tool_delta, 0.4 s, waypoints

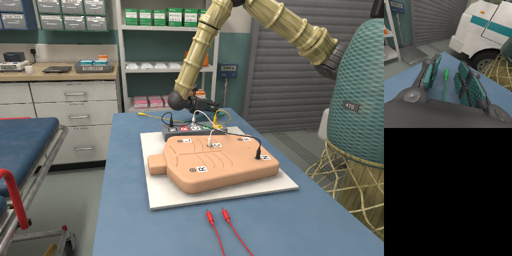R 113 389 1172, 72 29 63, 66 0 -75, 41. Base. Camera 435, 1 40 92, 100 -3 0

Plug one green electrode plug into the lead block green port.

R497500503500500500485 B500500500
